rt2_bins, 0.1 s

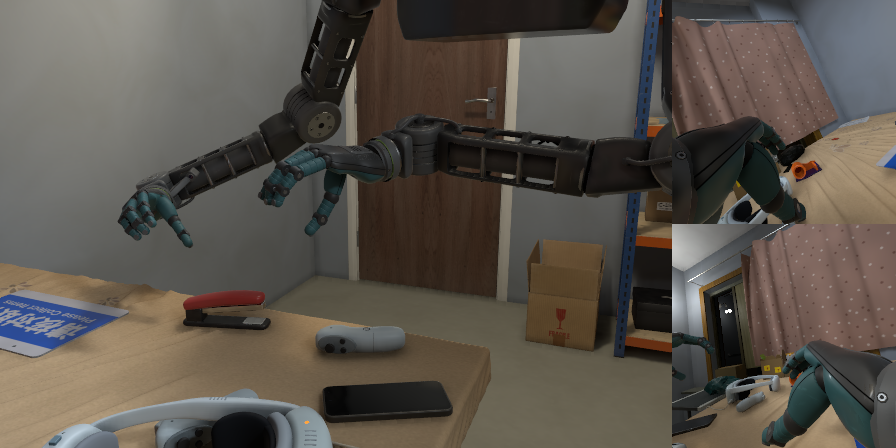R 353 -431 153, 20 85 -48, 85 9 52, 80, tips 15 0 125, 21 94 125, 4 94 125, -12 95 122. L 357 -144 226, 57 -35 -74, -76 11 -64, 80, tips 15 0 124, 21 -94 125, 4 -94 125, -12 -95 122. Base. Camera 946 387 404, -77 -59 -24, -61 80 -2

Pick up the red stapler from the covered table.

0 130 128 124 123 136 138 43 128 128 128 128 128 128 128 128 128 128 128 128 125 121 125 129 118 119 44 128 128 128 128 128 128 128 128 128 128 128 128 128 128 128
